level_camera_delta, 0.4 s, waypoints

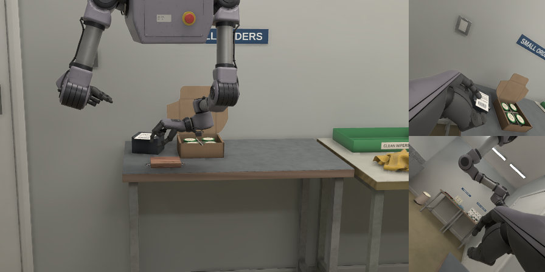R -195 536 2261, -66 75 -5, -73 -65 -24, 13, tips 15 27 125, 22 66 125, 5 44 74, -11 40 66, -27 38 59. L -405 384 2379, 83 50 24, 30 -4 -95, 17, tips 15 -24 125, 22 -69 126, 5 -44 75, -11 -40 66, -27 -38 60. Base. Camera 671, 0 22 98, 100 -1 0

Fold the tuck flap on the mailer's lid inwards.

R500500500500500500499t499501500i500500500m500499500r500499499l500500500 L500500501500500500499t500500500m500500500r500499500l500500500 B531468488
